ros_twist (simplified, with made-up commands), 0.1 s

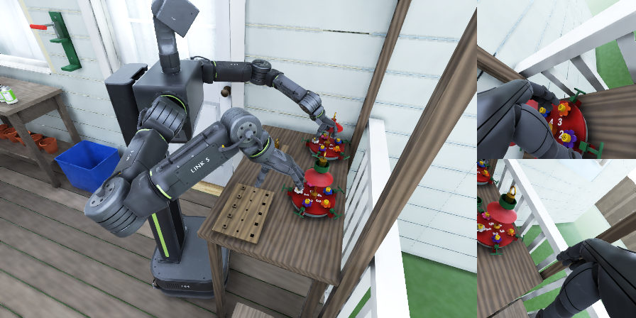R 402 -381 341, 0 0 -100, 99 17 0, 81, tips 13 -10 103, 18 89 104, 3 90 105, -11 90 102, -24 88 86. L 666 121 155, 2 1 -100, -96 -28 -3, 68, tips 13 1 105, 20 -80 105, 5 -80 105, -8 -34 55, -18 -33 50. Base. Camera 331 -835 774, -5 78 -62, 100 6 0

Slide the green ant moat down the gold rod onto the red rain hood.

right_twist: {linear: {x: 0.000, y: 0.000, z: 0.000}, angular: {x: 0.00, y: 0.00, z: 0.00}}
right_gripper: {position: 0.081}
right_thumb: {thumb_x: 0.000, thumb_y: 0.000, thumb_z: 0.000}
right_index: {index_x: 0.000, index_y: 0.000, index_z: 0.000}
right_middle: {middle_x: 0.000, middle_y: 0.000, middle_z: 0.000}
right_ring: {ring_x: 0.000, ring_y: 0.000, ring_z: 0.000}
right_little: {little_x: 0.000, little_y: 0.000, little_z: 0.000}
left_twist: {linear: {x: -0.071, y: -0.136, z: -0.169}, angular: {x: 0.03, y: -0.01, z: -0.14}}
left_gripper: {position: 0.068}
left_thumb: {thumb_x: 0.000, thumb_y: 0.000, thumb_z: 0.000}
left_index: {index_x: 0.000, index_y: 0.000, index_z: 0.000}
left_middle: {middle_x: 0.000, middle_y: 0.000, middle_z: 0.000}
left_ring: {ring_x: 0.000, ring_y: 0.000, ring_z: 0.000}
left_little: {little_x: 0.000, little_y: 0.000, little_z: 0.000}
cmd_vel: {linear: {x: 0.000, y: 0.000}, angular: {z: 0.00}}
